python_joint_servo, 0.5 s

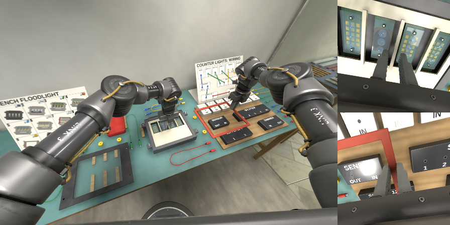R joints 92 23 -133 35 -64 34 -89, 665 -444 974, 0 0 -100, 30 -95 0, 13. L joints 86 -14 -119 48 -66 16 -7, 583 -25 920, 0 0 -100, 29 -96 0, 20. Torso joints 837. Base. Camera 129 -4 1532, 67 -3 -74, -5 -100 0
right.servo_j([1.602, 0.409, -2.321, 0.605, -1.121, 0.601, -1.547])
right.gripper.move(0.013)
left.servo_j([1.509, -0.253, -2.077, 0.831, -1.158, 0.279, -0.118])
left.gripper.move(0.020)
torso.move(0.837)
base.move(0.000, 0.000, 0.000)

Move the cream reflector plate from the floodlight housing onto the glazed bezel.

right.servo_j([1.603, 0.409, -2.322, 0.606, -1.123, 0.605, -1.548])
right.gripper.move(0.000)
left.gripper.move(0.000)
